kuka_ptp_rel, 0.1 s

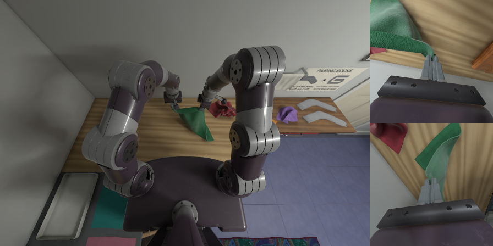R joints -9 29 3 113 12 25 -83, 462 -104 1046, 14 11 -98, -98 14 -12, 5. L joints -18 19 34 83 -7 38 29, 481 69 1042, 12 4 -99, -10 100 3, 4. Torso joints 791. Base. Head 0 60. Camera 10 0 1653, 50 0 -87, 0 -100 0

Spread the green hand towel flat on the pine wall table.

R: PTP_REL {A1 -0.15, A2 -0.86, A3 -0.55, A4 -0.57, A5 -1.35, A6 -0.32, A7 0.39}
R: GRIP(0.0)
L: PTP_REL {A1 0.65, A2 -1.39, A3 -0.35, A4 0.35, A5 0.61, A6 -1.04, A7 -1.61}
L: GRIP(0.0)
